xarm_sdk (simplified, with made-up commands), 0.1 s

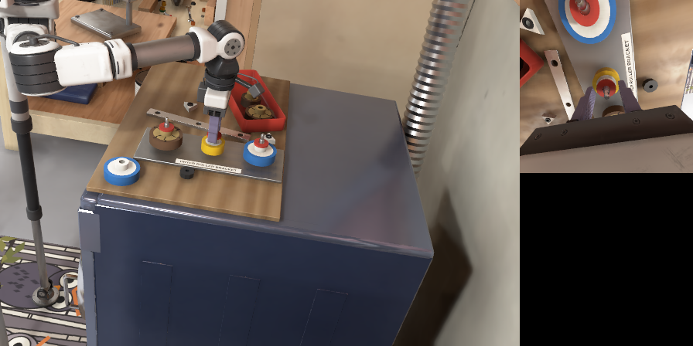R 706 -142 81, 0 0 -100, -2 -100 0, 42. Base. Camera 784 -1221 773, 3 81 -59, 99 7 15
arm.set_servo_cartesian([706.2, -141.7, 80.7, -179.9, 0.0, -1.0])
arm.set_gripper_position(328)
base.move(0.0, 0.0, 0.0)

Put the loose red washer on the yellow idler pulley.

arm.set_servo_cartesian([706.2, -141.7, 80.7, -179.9, 0.0, -0.9])
arm.set_gripper_position(345)
base.move(-0.1, -0.2, 0.0)
